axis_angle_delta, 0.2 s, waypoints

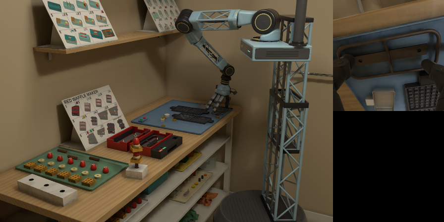R 229 -419 40, 10 -7 -99, 68 73 1, 118, tips 0 -71 176, 30 125 157, 0 70 178, -30 124 157. Camera 612 2224 825, 0 -96 -29, -100 0 0

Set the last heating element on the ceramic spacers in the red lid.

position: 0.0 0.1 -1.1; rotation: -0.30 -0.18 0.94 0.3; gripper: 13.9; thumb: 0.0 -1.2 0.0; index: 0.0 0.1 0.0; middle: 0.0 1.1 0.0; ring: 0.0 -0.1 0.0
